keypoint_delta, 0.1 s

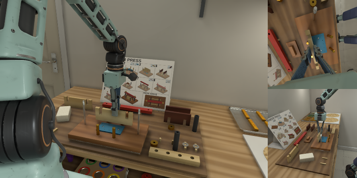R -66 352 667, 0 100 1, -26 1 -97, 11. Base. Camera 466, 1 35 94, 100 -3 0

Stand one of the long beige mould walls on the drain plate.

R500504501496500489502500510 B500500500
